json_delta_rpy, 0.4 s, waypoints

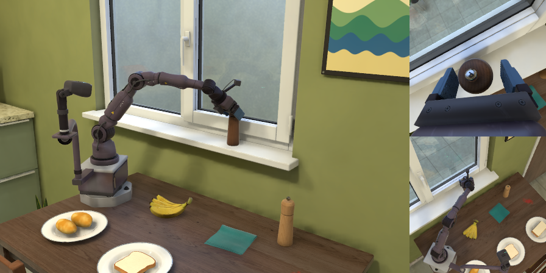R 579 35 420, 55 48 -68, 65 -76 0, 80. Camera 680 -1630 802, -13 95 -28, 99 14 2

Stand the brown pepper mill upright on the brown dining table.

{"arm": {"position": {"x": 0.0, "y": -0.2, "z": 0.0}, "rotation": {"roll": 0.0, "pitch": 0.0, "yaw": 0.5}, "grip": 0.13}}
